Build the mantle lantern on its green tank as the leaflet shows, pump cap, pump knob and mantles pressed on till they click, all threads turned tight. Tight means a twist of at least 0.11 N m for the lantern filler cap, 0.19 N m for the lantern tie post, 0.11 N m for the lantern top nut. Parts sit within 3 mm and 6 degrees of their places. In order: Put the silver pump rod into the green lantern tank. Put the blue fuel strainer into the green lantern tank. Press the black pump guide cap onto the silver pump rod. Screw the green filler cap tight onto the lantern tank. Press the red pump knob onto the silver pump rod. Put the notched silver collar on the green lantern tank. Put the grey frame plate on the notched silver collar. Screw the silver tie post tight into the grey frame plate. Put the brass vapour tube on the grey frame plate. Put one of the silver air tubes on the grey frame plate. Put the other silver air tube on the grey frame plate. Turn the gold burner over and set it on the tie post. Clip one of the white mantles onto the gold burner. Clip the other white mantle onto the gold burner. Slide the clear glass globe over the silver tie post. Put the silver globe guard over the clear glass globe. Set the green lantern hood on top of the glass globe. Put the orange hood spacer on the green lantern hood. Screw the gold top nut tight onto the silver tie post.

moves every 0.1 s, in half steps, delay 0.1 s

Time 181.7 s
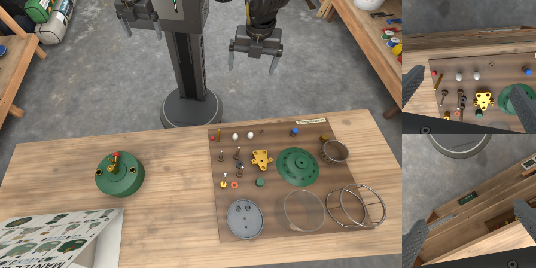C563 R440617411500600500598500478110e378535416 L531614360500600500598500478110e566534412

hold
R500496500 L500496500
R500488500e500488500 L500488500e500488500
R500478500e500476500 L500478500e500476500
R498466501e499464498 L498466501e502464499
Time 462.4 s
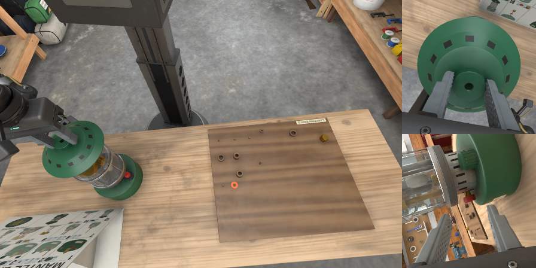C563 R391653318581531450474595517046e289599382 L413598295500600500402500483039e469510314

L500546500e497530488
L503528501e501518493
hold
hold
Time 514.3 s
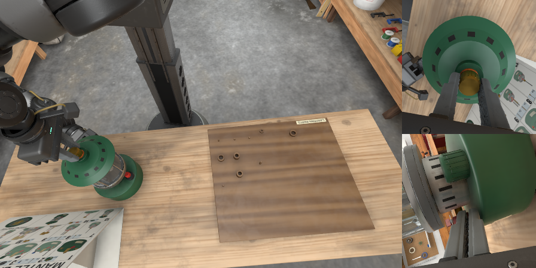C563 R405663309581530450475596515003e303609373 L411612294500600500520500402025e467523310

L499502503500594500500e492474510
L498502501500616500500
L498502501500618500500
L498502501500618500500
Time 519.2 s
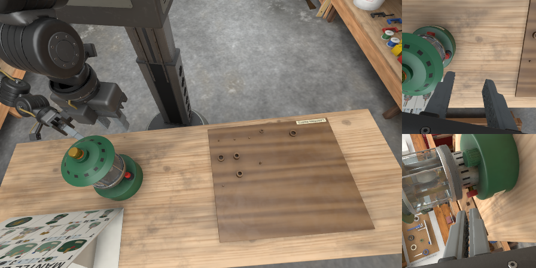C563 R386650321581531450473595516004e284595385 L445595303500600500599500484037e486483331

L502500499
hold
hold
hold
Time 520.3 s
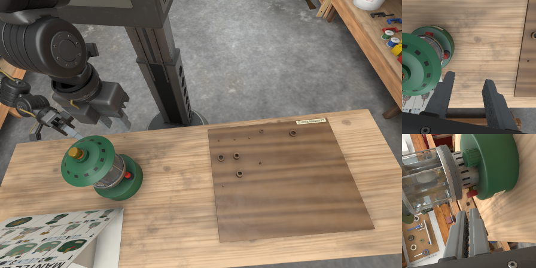C563 R386650321581531450473595516004e284595385 L446595303500600500599500484037e487482331

done
